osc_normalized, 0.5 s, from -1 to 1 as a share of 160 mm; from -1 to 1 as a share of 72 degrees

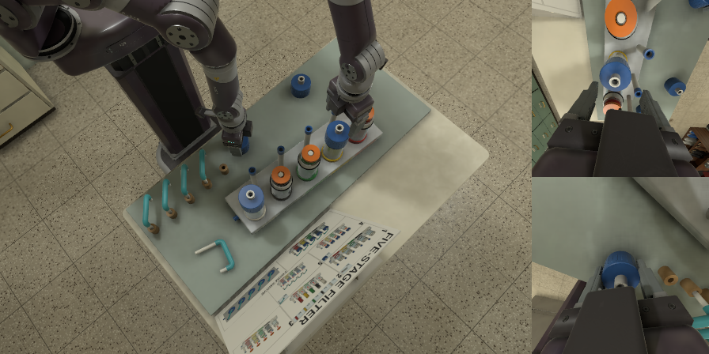R 311 15 880, 0 0 -100, 63 -77 0, 59. L 507 202 1051, 0 0 -100, -99 15 0, 77. Base. Camera 716 -197 1854, -27 19 -95, 67 74 -4

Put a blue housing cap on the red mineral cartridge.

[0.042, 0.006, 0.249, 0.000, 0.000, 0.000, -0.04, -0.262, 0.512, -0.112, -0.003, 0.000, 0.698, -0.63, 0.000, 0.000, 0.000]
